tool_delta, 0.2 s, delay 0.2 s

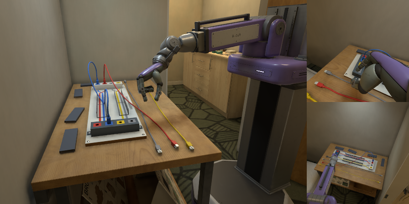R -11 239 689, 13 86 -48, -96 -1 -28, 10, tips 15 27 122, 15 67 122, 6 36 87, -9 31 78, -18 32 70. Base. Camera 349, 0 35 94, 100 0 0

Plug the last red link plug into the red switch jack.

R539467586504499495501t500500500i500500500m500500500r500500499l500500501
